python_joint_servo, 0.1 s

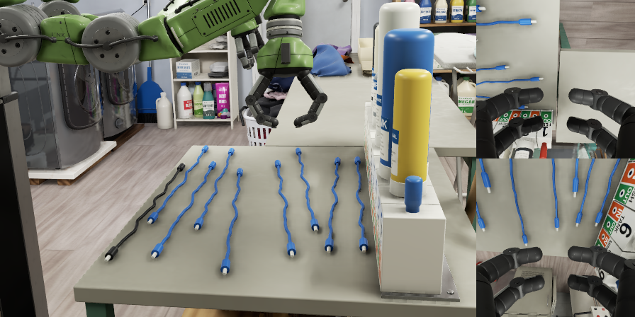R joints -7 21 51 43 100 151 109, 612 -204 207, 3 -28 -96, 99 13 0, 26, tips 18 -21 130, 18 21 130, -18 21 130, -18 -21 131. L joints 32 -15 72 71 70 -148 -57, 479 399 218, 29 0 -96, 0 100 0, 26, tips 18 21 131, 18 -21 130, -18 -21 130, -18 21 130. Torso joints 740. Base. Camera 709 -1188 463, -17 94 -29, 98 17 -4
right.servo_j([-0.120, 0.375, 0.882, 0.752, 1.738, 2.635, 1.907])
right.gripper.move(0.026)
right.move_thumb(0.018, -0.021, 0.130)
right.move_index(0.018, 0.021, 0.130)
right.move_middle(-0.018, 0.021, 0.130)
right.move_ring(-0.018, -0.021, 0.131)
left.servo_j([0.560, -0.267, 1.254, 1.240, 1.220, -2.579, -0.995])
left.gripper.move(0.026)
left.move_thumb(0.018, 0.021, 0.131)
left.move_index(0.018, -0.021, 0.130)
left.move_middle(-0.018, -0.021, 0.130)
left.move_ring(-0.018, 0.021, 0.130)
torso.move(0.740)
base.move(0.000, 0.000, 0.000)

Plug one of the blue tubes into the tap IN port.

right.servo_j([-0.121, 0.377, 0.899, 0.737, 1.731, 2.642, 1.901])
right.move_thumb(0.018, -0.021, 0.131)
right.move_index(0.018, 0.021, 0.131)
right.move_middle(-0.018, 0.021, 0.131)
right.move_ring(-0.018, -0.022, 0.131)
left.servo_j([0.559, -0.266, 1.267, 1.233, 1.233, -2.594, -0.981])
left.gripper.move(0.027)
torso.move(0.712)
